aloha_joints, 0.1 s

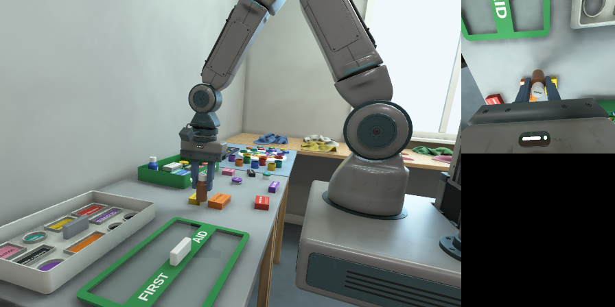R joints 6 24 8 129 -7 27 -86, 440 5 871, 0 0 -100, 100 6 0, 29. Torso joints 506. Base. Camera 155 599 1097, 33 -92 -20, -94 -35 6
[0.108, 0.418, 0.138, 2.255, -0.129, 0.474, -1.494, 0.26, 0.506, 0.000, 0.000, 0.000]

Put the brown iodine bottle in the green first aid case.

[0.190, 0.446, 0.148, 2.103, -0.117, 0.600, -1.577, 0.24, 0.506, 0.000, 0.000, 0.000]
